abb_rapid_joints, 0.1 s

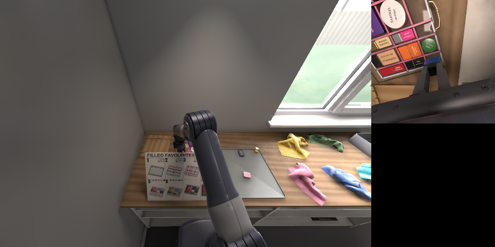R joints -20 60 69 0 51 95, 574 184 93, 0 0 -100, -97 -24 0, 17. Torso joints 589. Base. Camera 27 153 825, 77 -1 -64, -1 -100 0
MoveAbsJ [-19.6,60.3,68.6,0.3,51.1,95.5], vmax, fine, tool0;
g_MoveTo 16.9;
Set_torso [589.2];
Set_base [0.0,0.0,0.0];

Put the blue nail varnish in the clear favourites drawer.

MoveAbsJ [-19.6,60.4,68.6,0.3,51.0,95.4], vmax, fine, tool0;
g_MoveTo 0.0;
Set_base [0.0,-0.2,0.0];
